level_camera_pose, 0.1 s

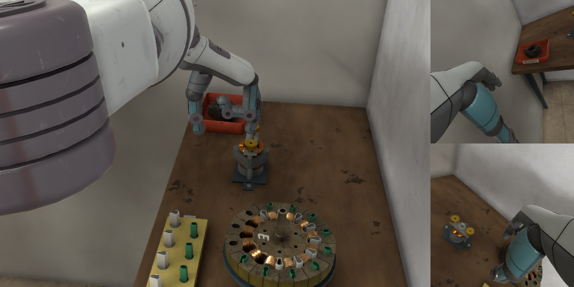R 16 456 730, -1 100 -2, 100 1 3, 45, tips 21 13 154, 22 103 155, 9 54 92. L -272 514 1124, 0 100 0, -89 0 -45, 119, tips 21 14 152, 30 -130 154, 6 -130 154. Base. Camera 652, 0 56 83, 100 0 0
R504614432499600498600501503045t500500500i500500500m500500500 L432629531500600500411500455119t500500500i500500500m500500500 B500500500

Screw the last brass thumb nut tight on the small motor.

done
